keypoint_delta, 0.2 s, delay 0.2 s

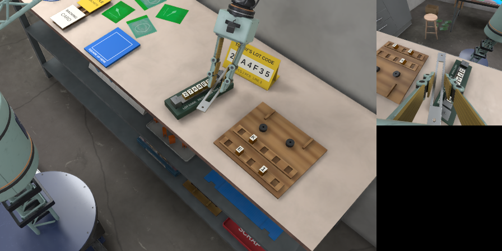R 78 1051 907, -28 82 -49, -85 3 53, 33. Base. Camera 1986, -2 82 57, 100 3 0

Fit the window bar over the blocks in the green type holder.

R463509513436500529473498547 B500500500
